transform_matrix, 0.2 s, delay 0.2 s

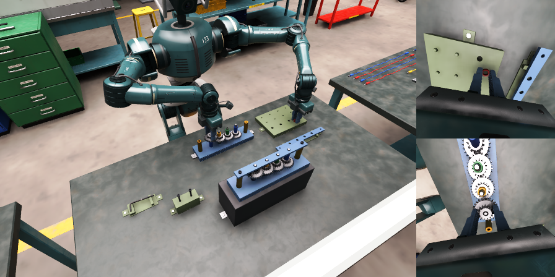R 390 -71 97, -1 -1 -100, 100 7 -1, 33. L 451 360 36, -1 1 -100, 100 -2 -1, 16. Base. Camera 1007 -358 779, -64 28 -72, 46 89 -6
right matrix: -0.074 0.997 -0.009 0.390 0.997 0.074 -0.008 -0.071 -0.007 -0.010 -1.000 0.097; gripper: 0.033
left matrix: 0.023 1.000 -0.010 0.451 1.000 -0.022 0.011 0.360 0.011 -0.010 -1.000 0.036; gripper: 0.016
base: 0.000 0.000 0.000

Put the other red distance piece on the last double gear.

right matrix: -0.074 0.997 -0.008 0.389 0.997 0.074 -0.008 -0.071 -0.007 -0.008 -1.000 0.080; gripper: 0.000
left matrix: 0.023 1.000 -0.008 0.451 1.000 -0.022 0.011 0.360 0.011 -0.009 -1.000 0.036; gripper: 0.000
